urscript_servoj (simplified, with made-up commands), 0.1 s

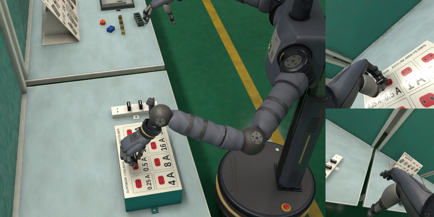R joints 92 30 -64 96 -119 98 -124, 595 -115 296, 0 0 -100, 100 0 0, 96, tips 15 -12 123, 21 106 124, 4 106 125, -13 107 122, -28 104 102. L joints 59 56 -37 73 52 -77 19, 634 505 138, -5 1 -100, -96 -27 5, 10, tips 15 -31 124, 21 -57 126, 4 -57 126, -12 -50 122, -27 -52 109. Torso joints 682. Camera 462 1414 1279, 6 -71 -70, -100 -8 0
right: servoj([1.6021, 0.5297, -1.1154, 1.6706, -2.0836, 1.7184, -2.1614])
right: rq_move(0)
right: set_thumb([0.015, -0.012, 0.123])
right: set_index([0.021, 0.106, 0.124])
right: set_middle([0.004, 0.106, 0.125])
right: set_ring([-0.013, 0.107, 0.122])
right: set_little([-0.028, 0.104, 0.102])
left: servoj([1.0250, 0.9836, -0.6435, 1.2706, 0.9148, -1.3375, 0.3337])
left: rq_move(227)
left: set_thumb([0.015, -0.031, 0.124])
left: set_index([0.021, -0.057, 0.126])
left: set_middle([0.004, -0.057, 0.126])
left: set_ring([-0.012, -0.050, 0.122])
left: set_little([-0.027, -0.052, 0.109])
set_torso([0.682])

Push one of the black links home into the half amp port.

right: servoj([1.6031, 0.5296, -1.1150, 1.6737, -2.0831, 1.7206, -2.1590])
left: servoj([1.0187, 0.9783, -0.6486, 1.2648, 0.9071, -1.3353, 0.3368])
left: rq_move(255)
left: set_thumb([0.015, -0.039, 0.122])
left: set_index([0.021, -0.051, 0.124])
left: set_middle([0.004, -0.053, 0.124])
